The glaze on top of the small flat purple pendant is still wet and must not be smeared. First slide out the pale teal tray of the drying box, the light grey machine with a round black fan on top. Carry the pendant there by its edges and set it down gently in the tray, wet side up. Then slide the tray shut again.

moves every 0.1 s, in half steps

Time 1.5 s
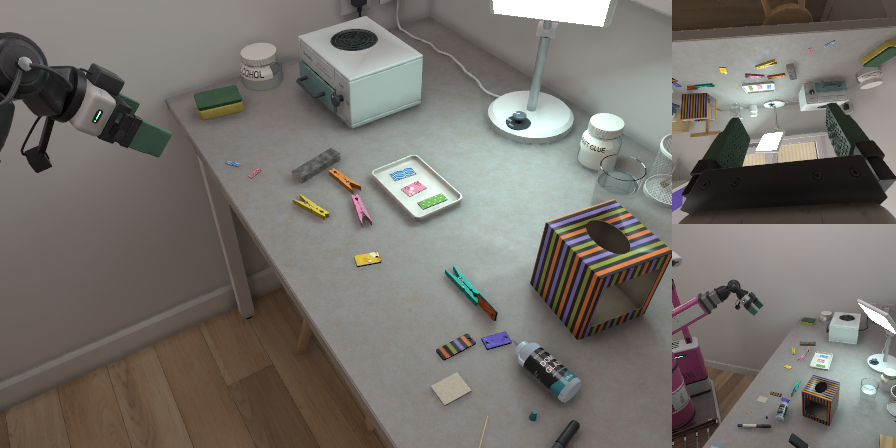C544 R428621416553573542436502577094e394594373

R500496498
R502500506502502502500
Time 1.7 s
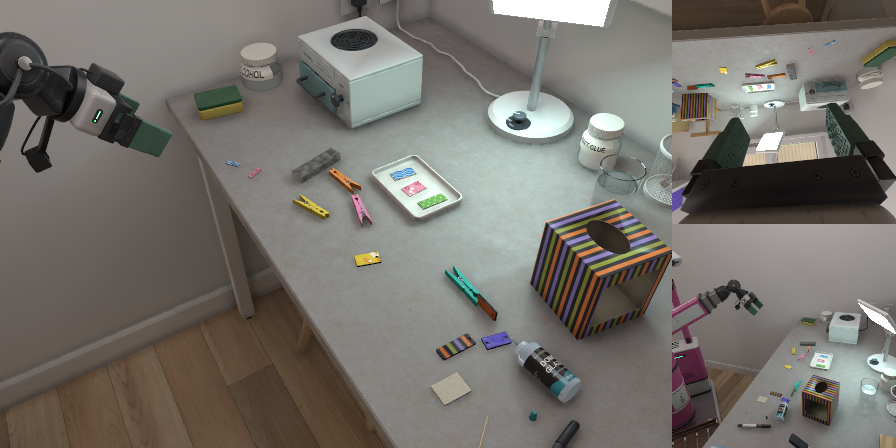C544 R428621416553573542437502577094e394594373

R508502518506508502495
R513508538512514504500
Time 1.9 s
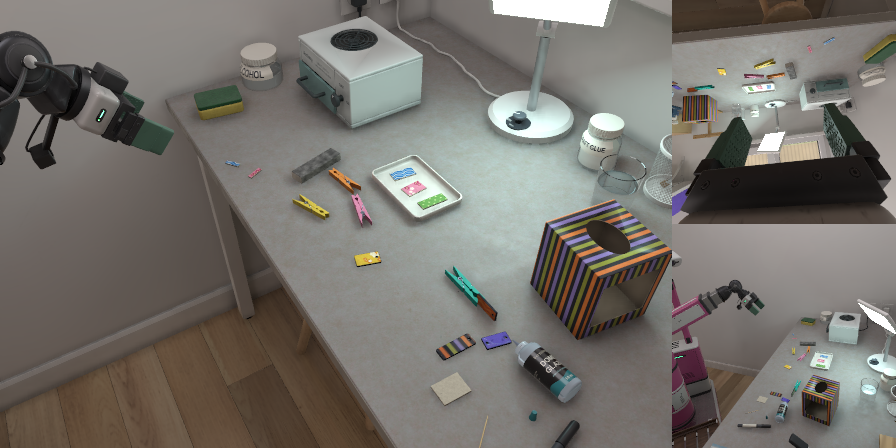C544 R428621417554573542438500579089e395594375

R519514560518522508496
R525518576522526510500
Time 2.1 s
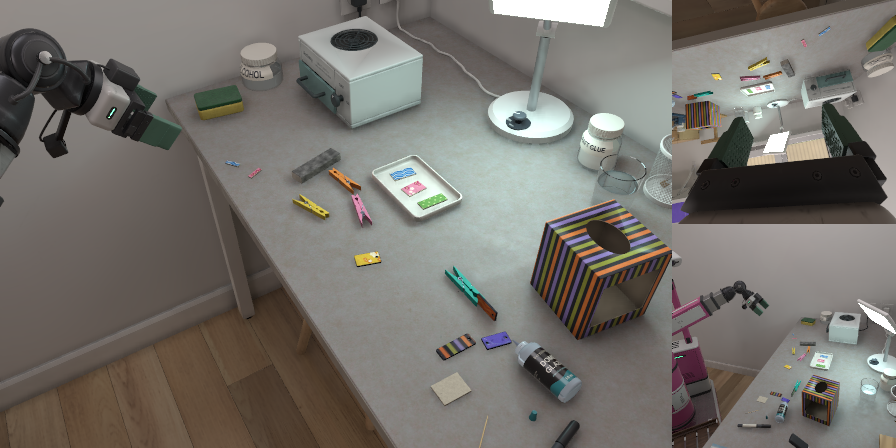C544 R430623424555572542445493583085e396596381

R527518582524528510497
R527518582526530510500
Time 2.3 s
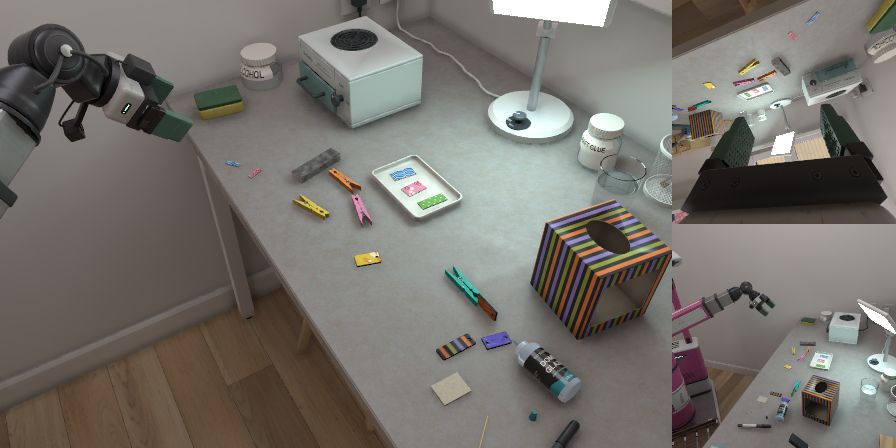C544 R433626435557570543456482588082e398598389

R525520582526530512496
R525520582526528512500
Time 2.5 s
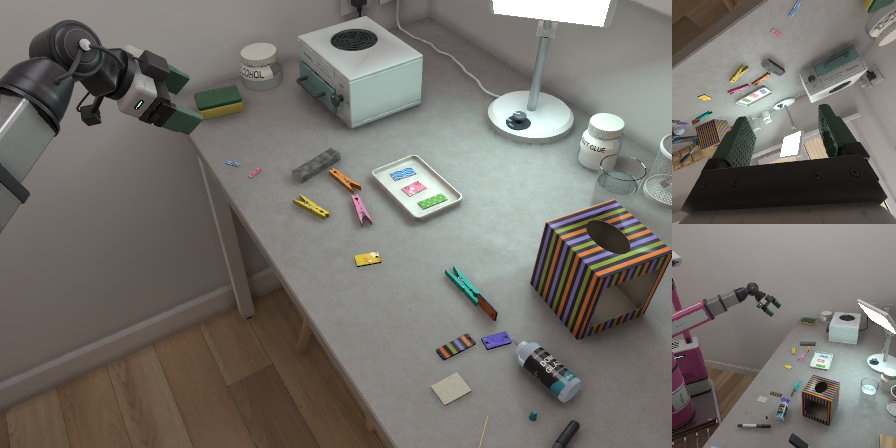C544 R436629444558569543467472590078e400601398

R527518582526528512496
R527518582526528512500
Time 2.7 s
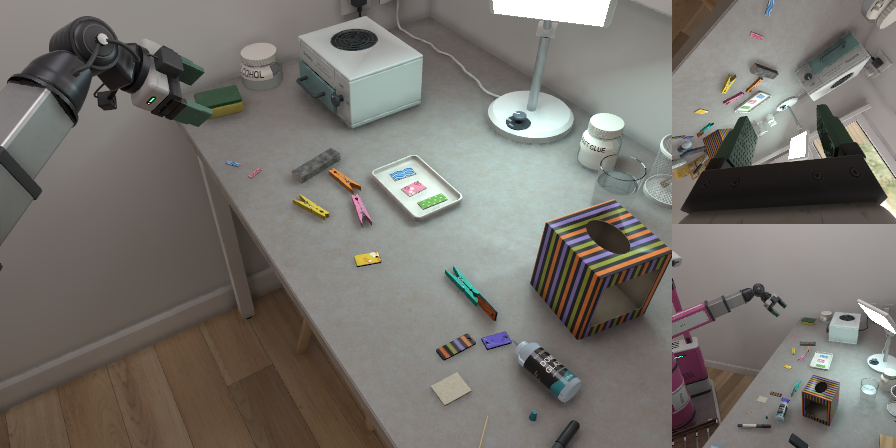C544 R439631453560568543478462590074e402603407

R524520584526528512496
R524520584526528512500
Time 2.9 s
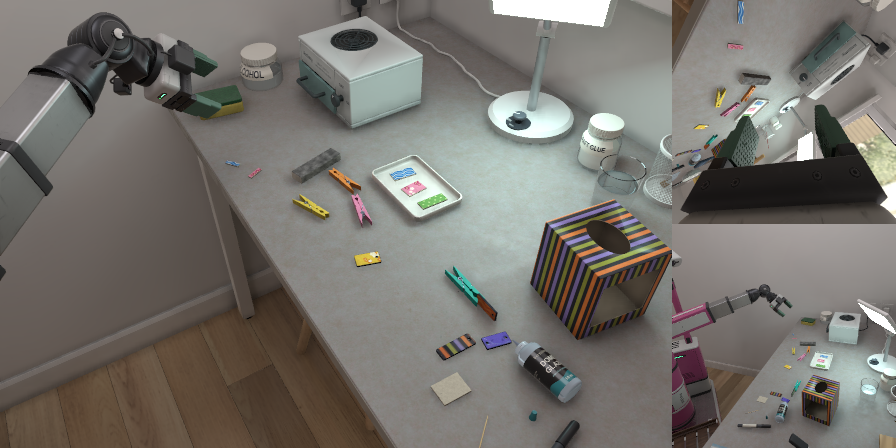C544 R441633462561567543490453588070e404605416

R526520584526528512496
R527518582526528512500
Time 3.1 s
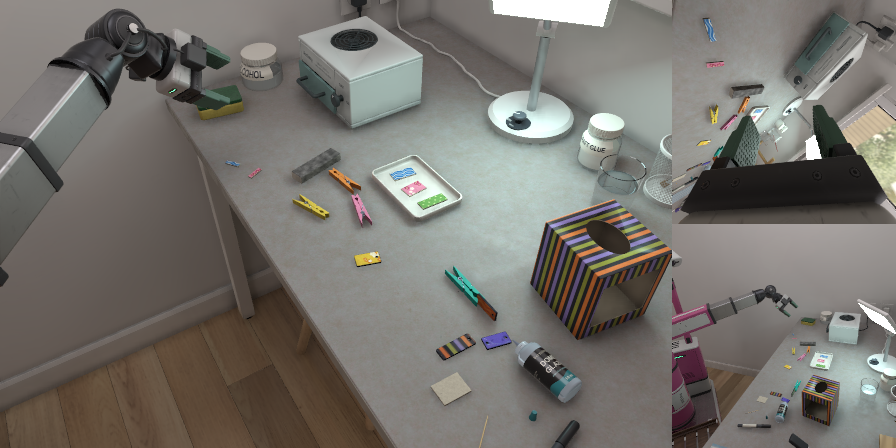C544 R444636471562565542501445583066e406608425

R525520582526528514497
R525520582526526514500
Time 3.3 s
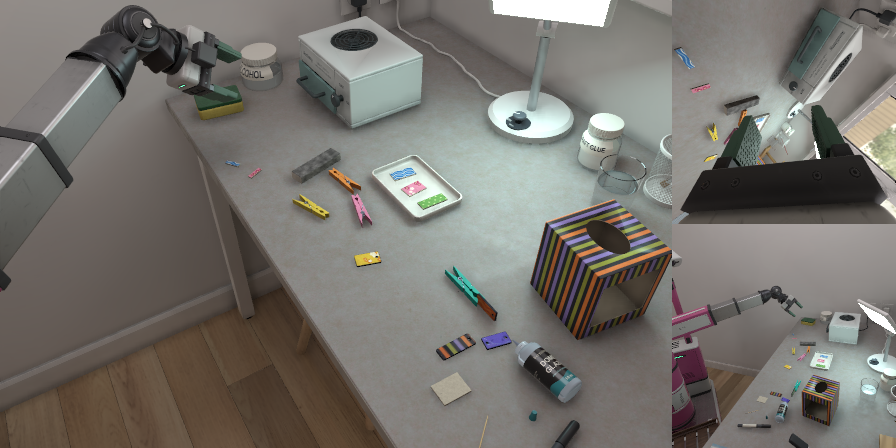C544 R446638480563565542512438577063e408610434

R527520582526526514496
R529524583526528512500
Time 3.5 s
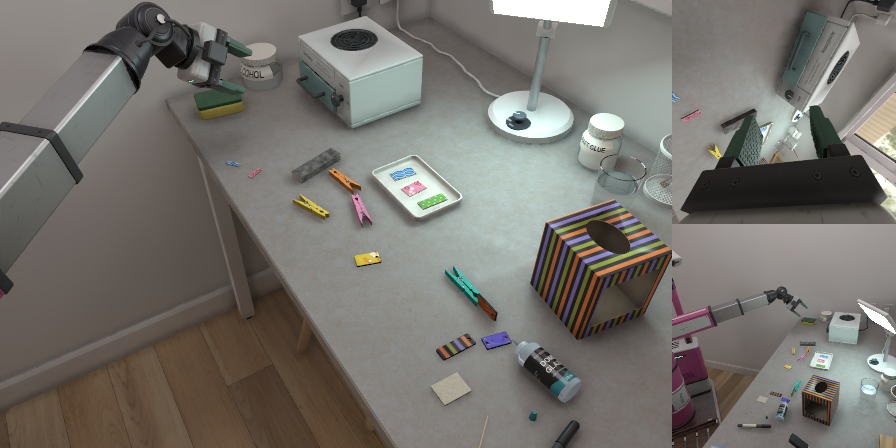C544 R448640487564565542520433572059e410612443

R531526581526528512496
R533530577526526514500
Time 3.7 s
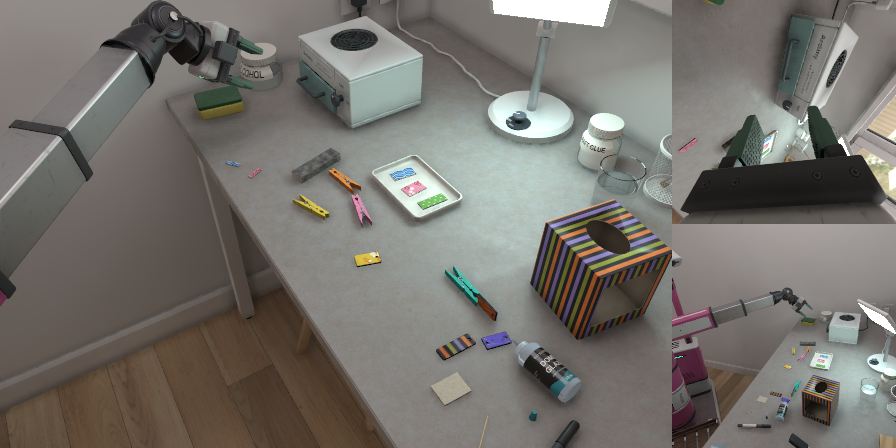C544 R452644498566563541533427560055e413615452

R535536573526526514496
R539542567526526514500
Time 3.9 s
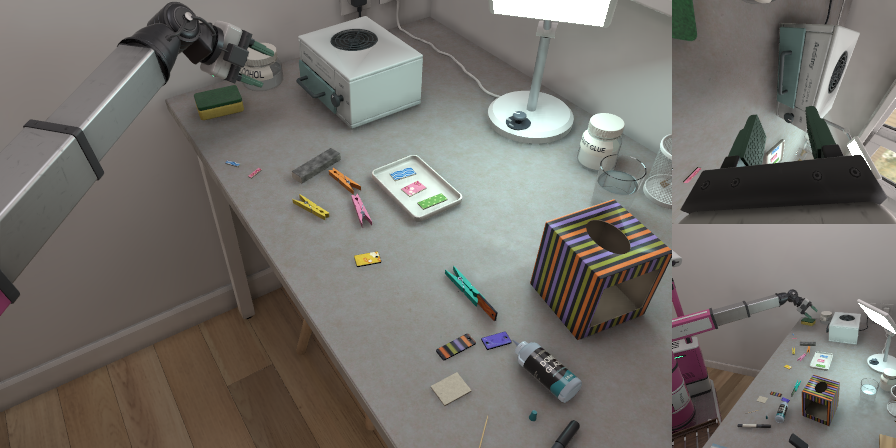C544 R456649506566563540542424550051e416619460

R541546557524526514500
R537542539520522512500
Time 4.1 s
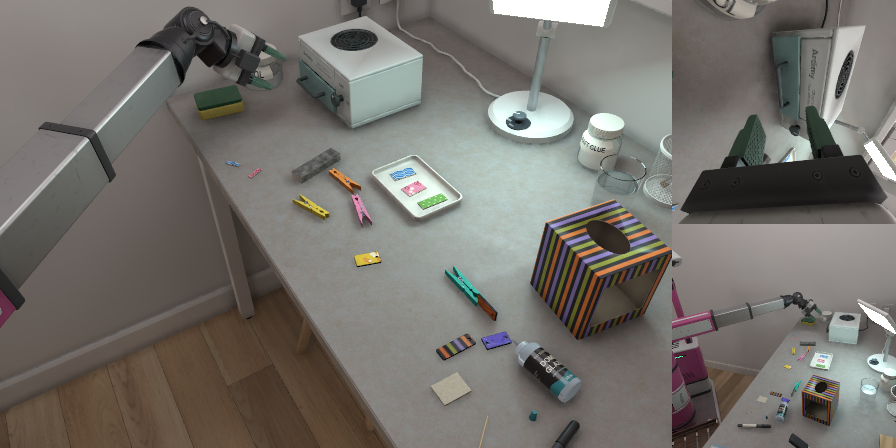C544 R460654512566564539550423539051e420623467

R526530522514514508500
R514518508508508504500
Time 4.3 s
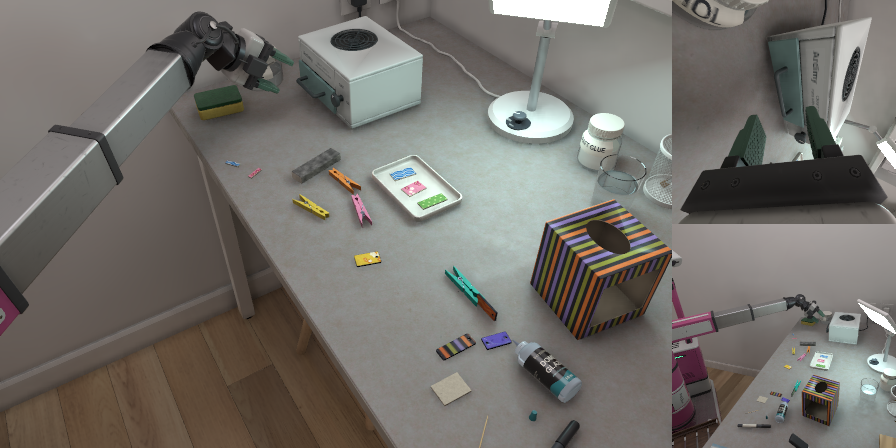C544 R462657514567563539554423533051e422627471

R506506500
hold
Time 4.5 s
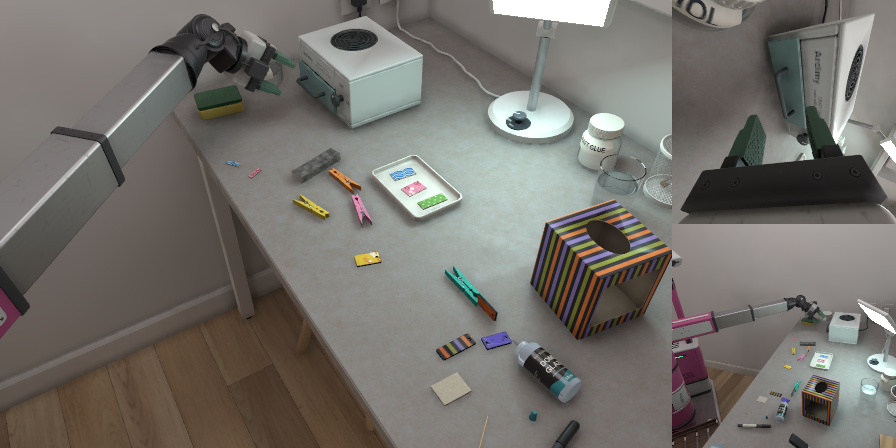C544 R463658514567563539554423532051e423628471

hold
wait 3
R500494498
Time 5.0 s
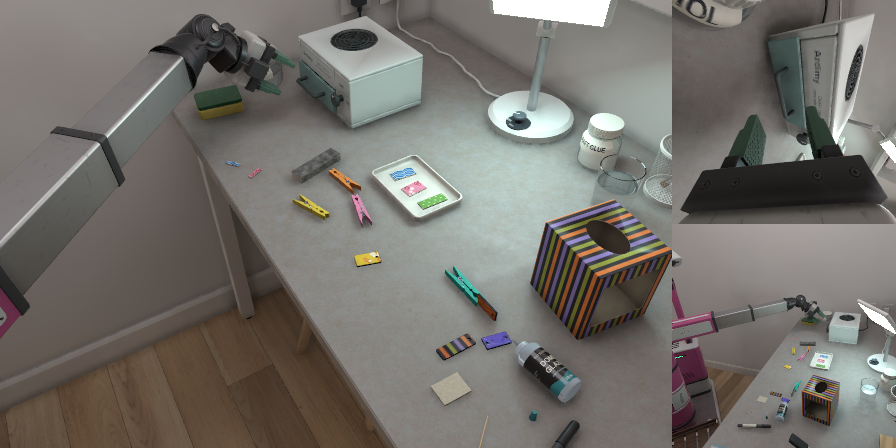C544 R463658514567563539554423533051e423628471

R500492498
hold
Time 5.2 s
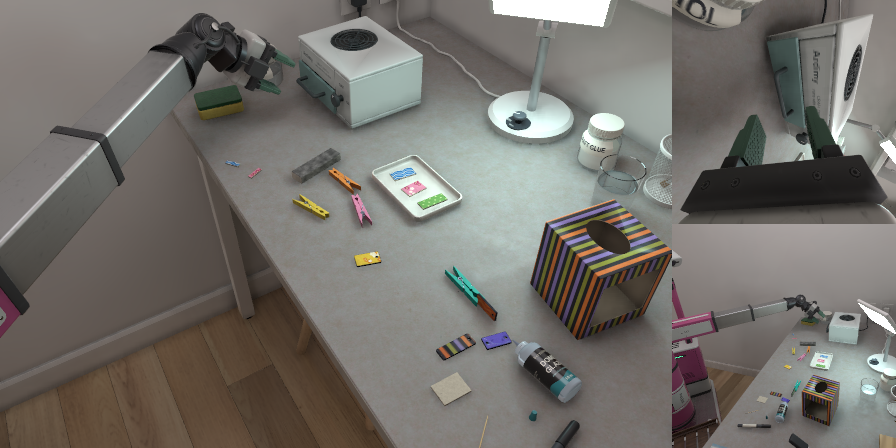C544 R463657514567563539554423533051e423628471

hold
hold
R508504500500500500472
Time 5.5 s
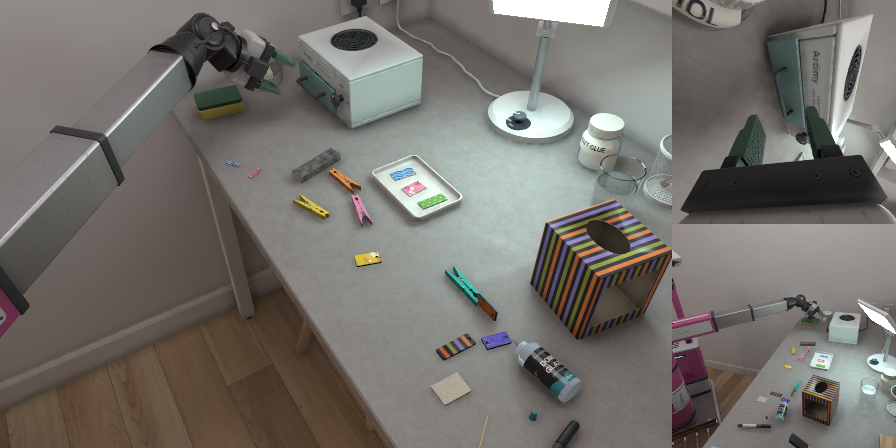C544 R463657514567563539554423533051e423627471

R518514504
R532528513
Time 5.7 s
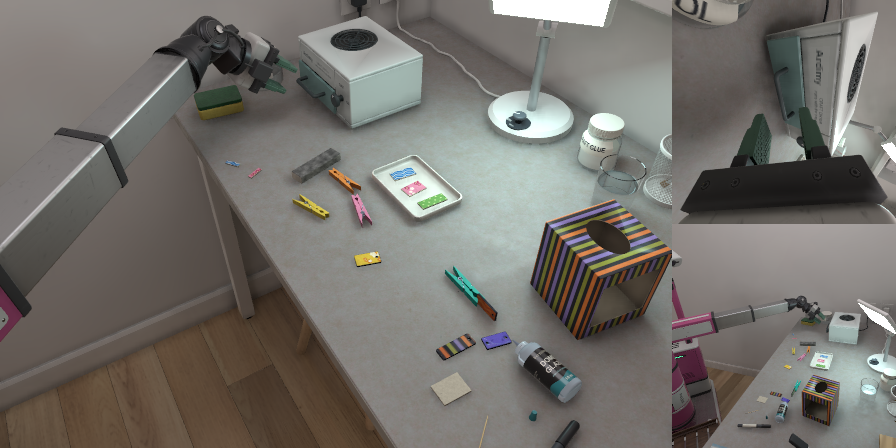C544 R464659514567563539554423533037e424629472

R542538517502502500500
R542538517
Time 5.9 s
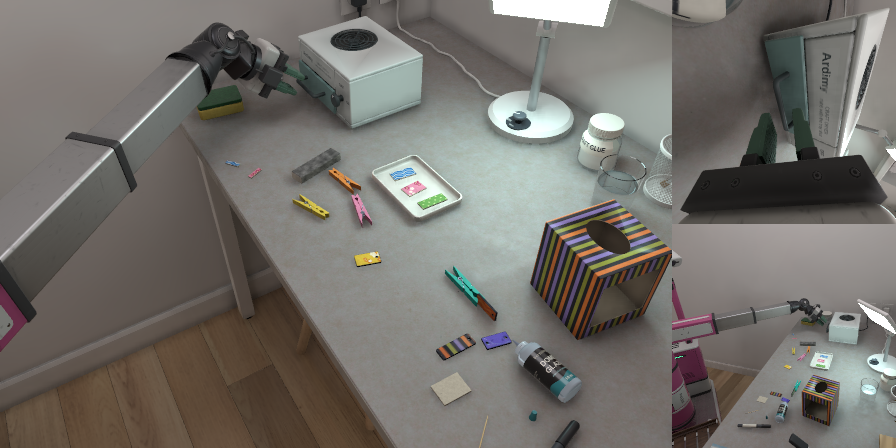C544 R469663516567563539554423532023e428633474

R536530515
R526518512
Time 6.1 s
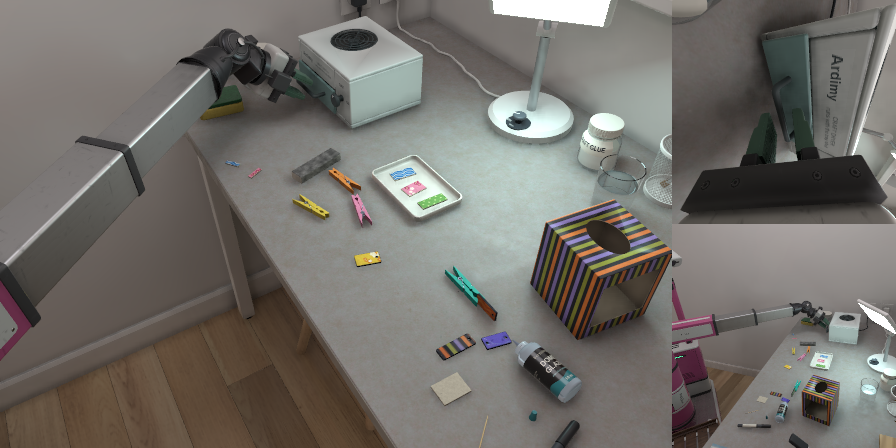C544 R473668519567563539555422532023e431636476

R516512508
R508504502
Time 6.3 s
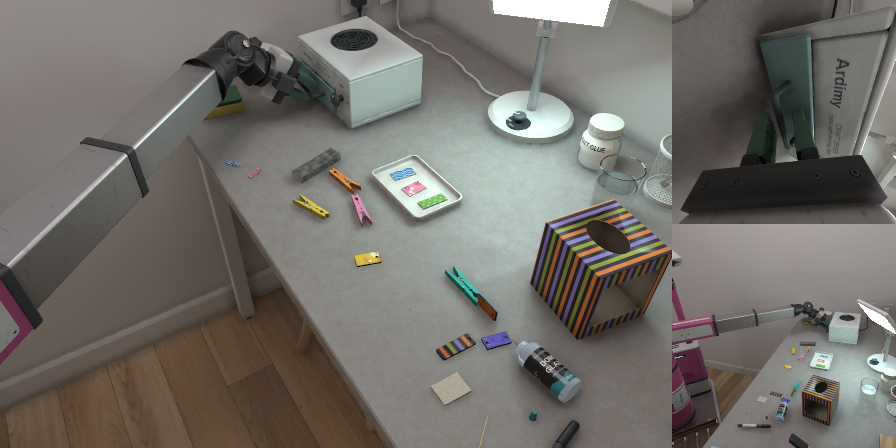C544 R474669519567563539555422532023e433638477

hold
R500496498500500500477
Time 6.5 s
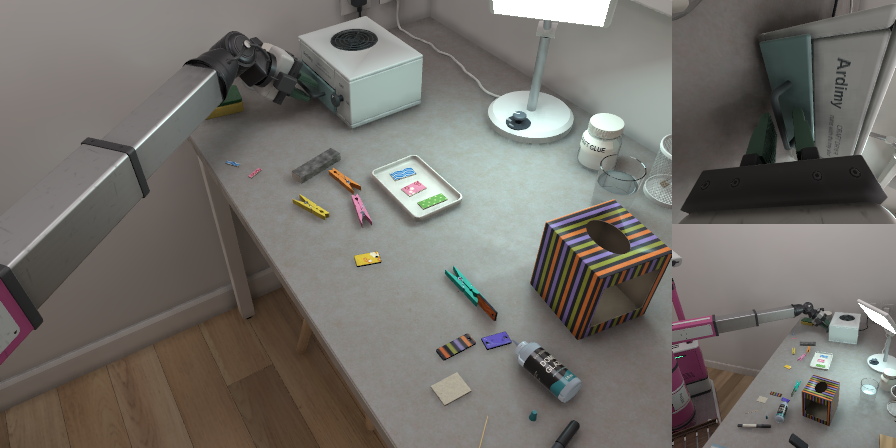C544 R475669519567563539555422532023e434638477

hold
hold
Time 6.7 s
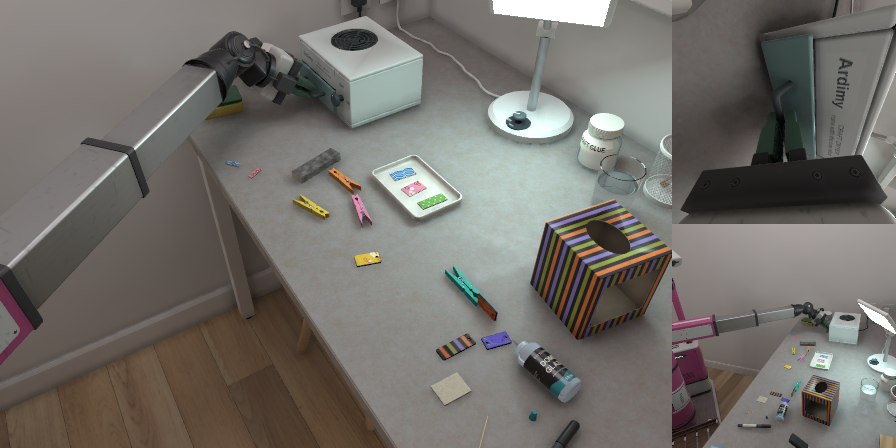C544 R474669520567563539555422531007e433638477

hold
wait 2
R492496492
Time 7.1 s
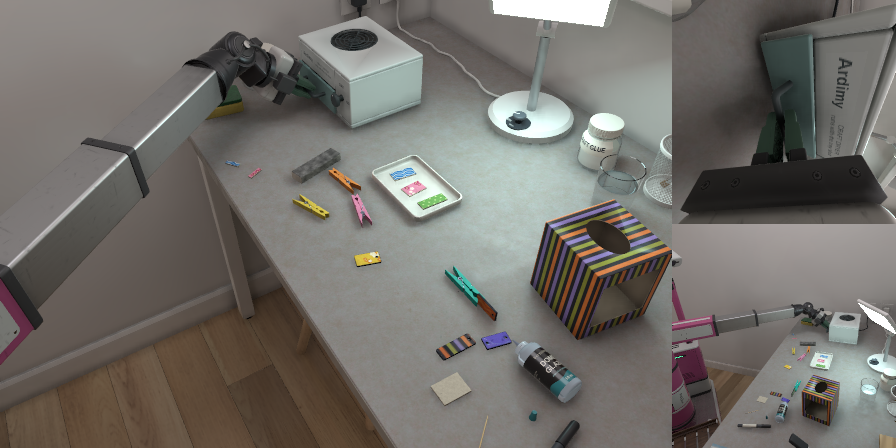C544 R474669519567563539555422531007e433638477

R478496486
R458496473
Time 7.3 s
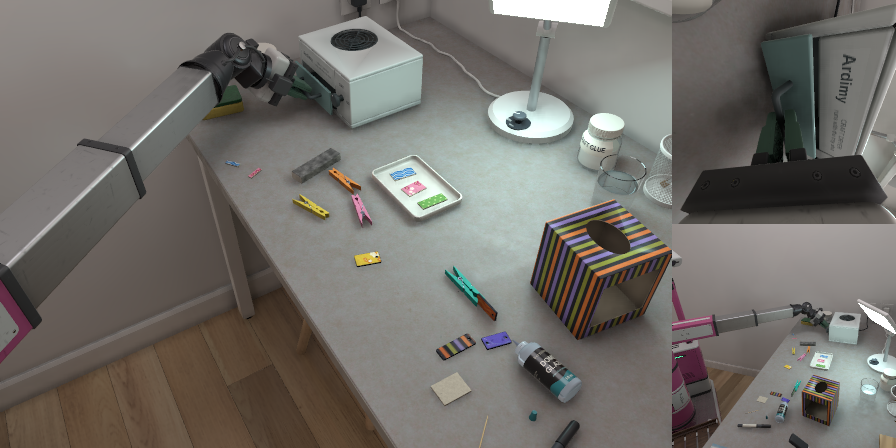C544 R472669518567563539555422531007e432638476

R445496465
R437494461
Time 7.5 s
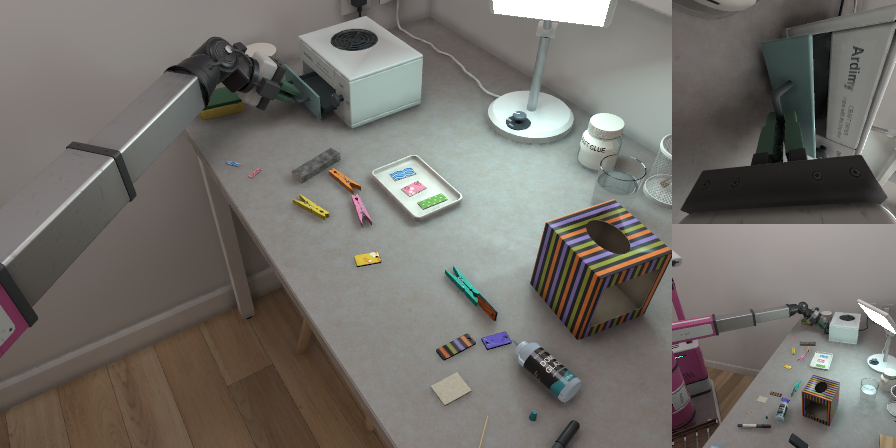C544 R467669515567563539555422531007e426638472

R435494461
R435494461
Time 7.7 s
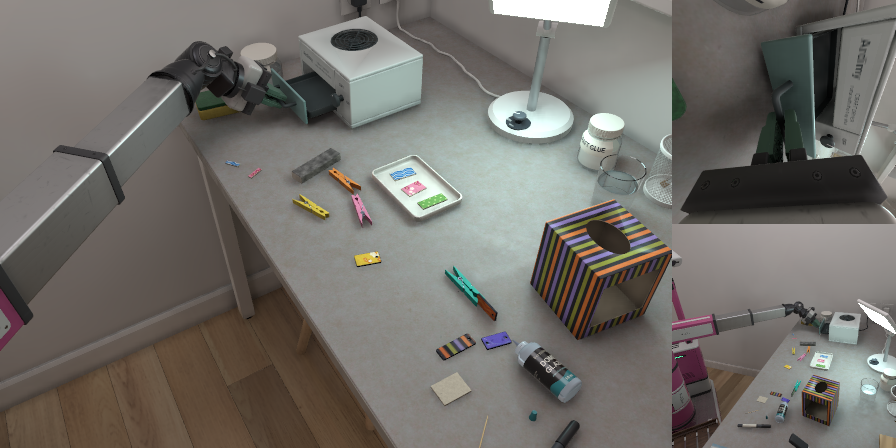C544 R458669510567563539555422531007e420638468

R439496463
R453496471
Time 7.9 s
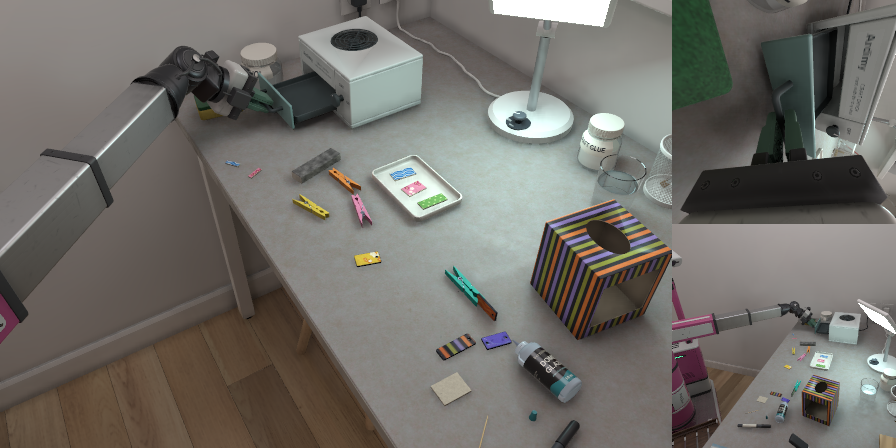C544 R452669506567563539555422531007e414638464

R468494479
R486494490
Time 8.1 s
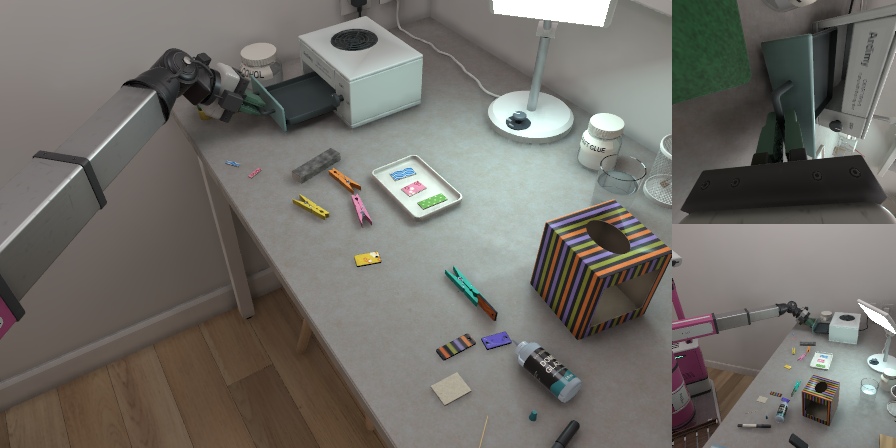C544 R449669505567563539555422531007e410638462

hold
R500496498
hold
R500494498500500500517
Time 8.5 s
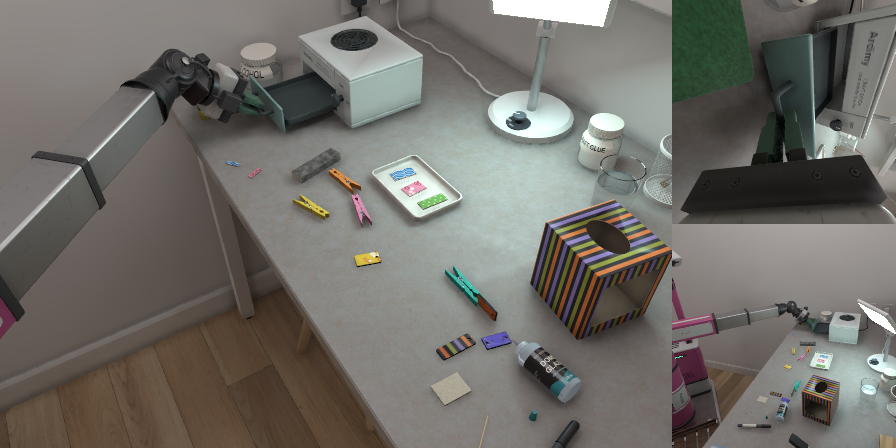C544 R449669505567563539555422531007e410638462

hold
hold
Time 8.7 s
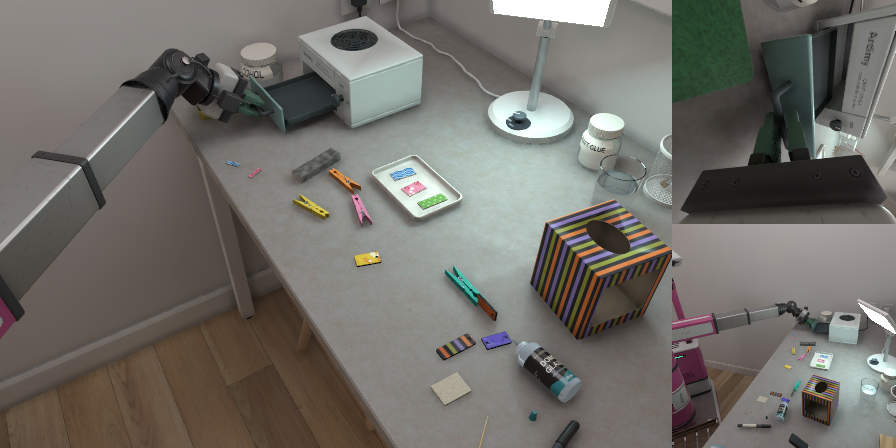C544 R449669505567563539555422531024e410638462

R500496498
R498496496
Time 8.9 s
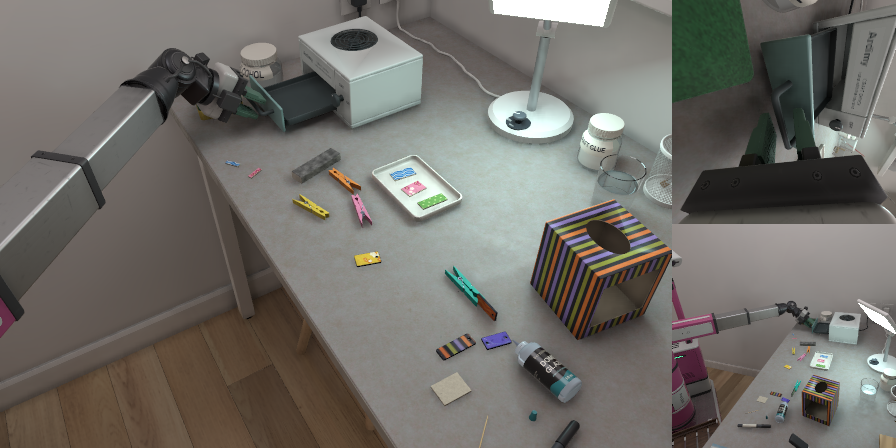C544 R449669505567563539555422531024e410638462

R492488494
R482478488
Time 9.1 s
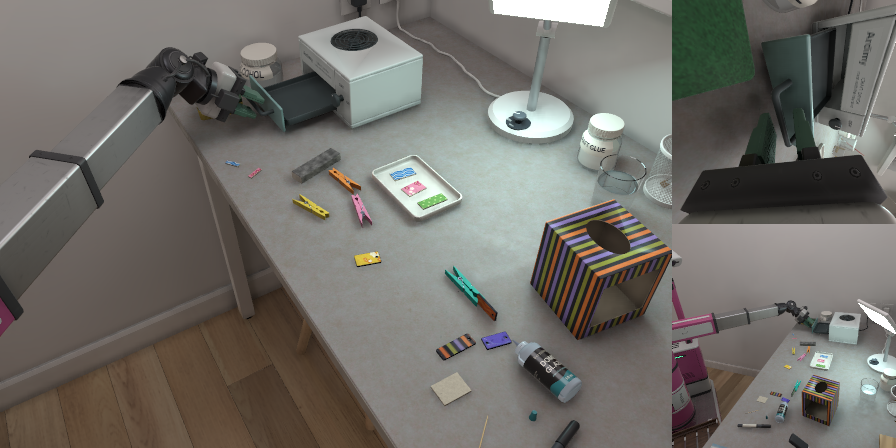C544 R448668504567563539555422531024e409638461

R468464473
R461450461
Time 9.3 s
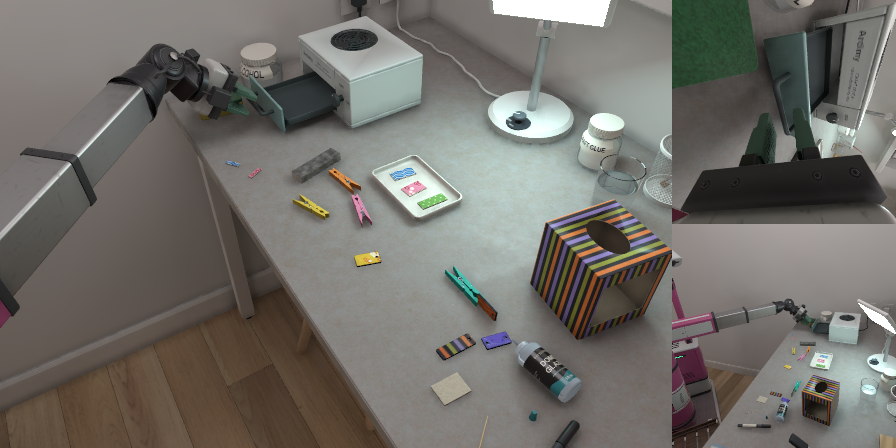C544 R444664501567563539555422531024e406635459

R475450448504504502500
R501462438508508506503
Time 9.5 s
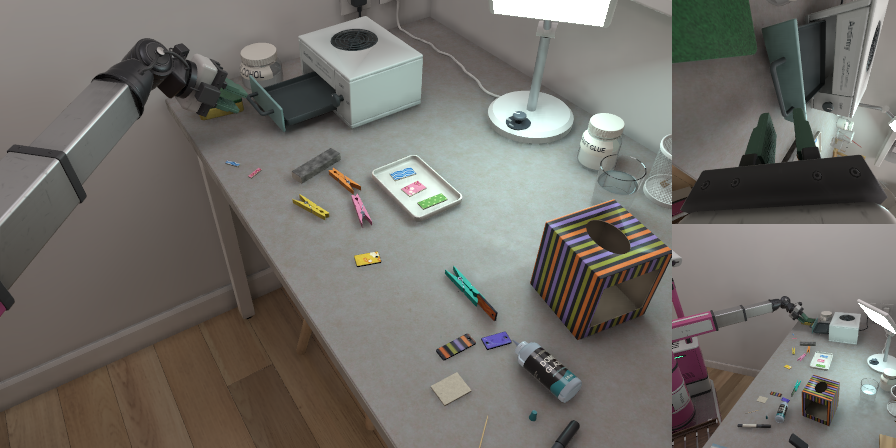C544 R442660497567563539555422530024e403630454

R535476427516514510500
R557486417520518512500
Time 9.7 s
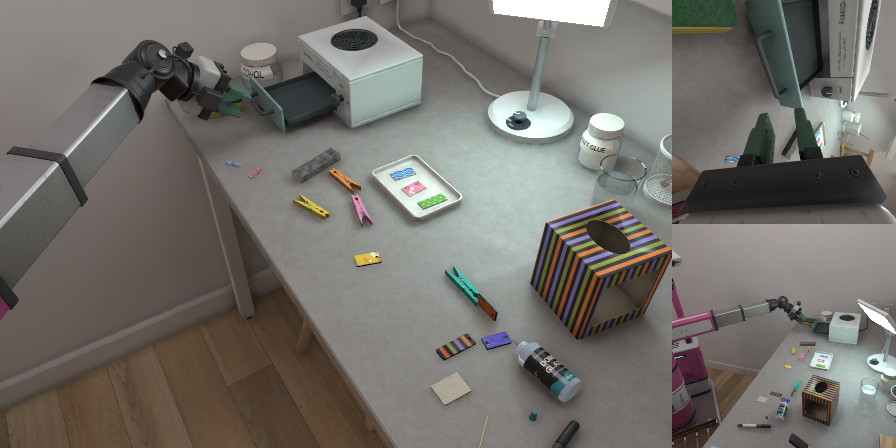C544 R447657488567564539561423521027e406628447

R572492411522522512500
R574494413524522512503
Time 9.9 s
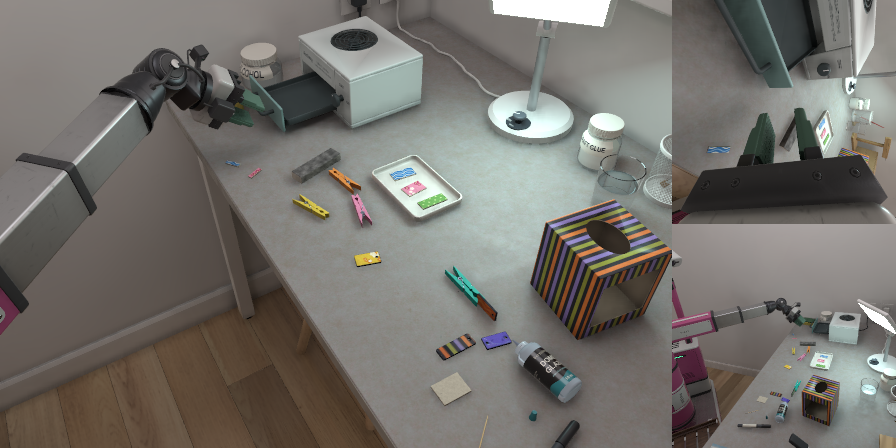C544 R454657479567564538566425510030e412627438

R576494413524522512500
R576492411524522512500
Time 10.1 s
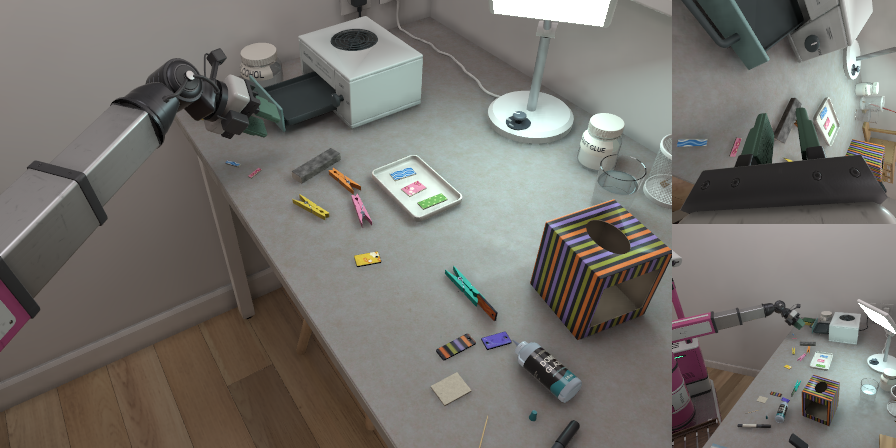C544 R462657470567563539569428498030e419627430

R576492411524522512500
R574494411524522512504
